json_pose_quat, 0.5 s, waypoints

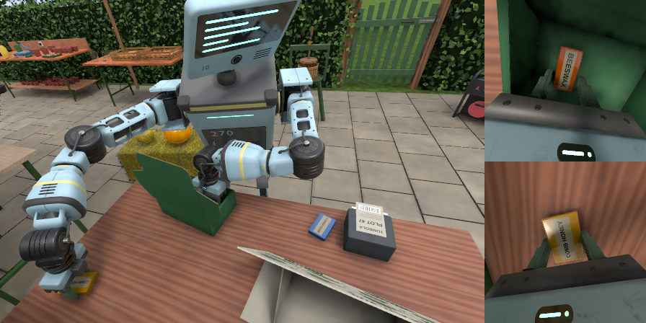R 643 -437 20, 0 -17 -99, -100 -5 1, 58. L 378 -86 25, 14 -9 -99, -46 -89 2, 48. Base. Camera 915 105 657, -78 -8 -62, -4 100 -9
{"right": {"position": [0.643, -0.437, 0.020], "rotation": [0.062, 0.723, -0.686, 0.059], "gripper": 0.058}, "left": {"position": [0.378, -0.086, 0.025], "rotation": [0.028, 0.969, -0.233, 0.078], "gripper": 0.048}, "base": [0.000, 0.000, 0.000]}

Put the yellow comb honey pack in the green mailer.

{"right": {"position": [0.582, -0.398, 0.113], "rotation": [0.040, 0.804, -0.590, 0.059], "gripper": 0.055}, "left": {"position": [0.377, -0.051, 0.129], "rotation": [0.029, 0.969, -0.233, 0.079]}}
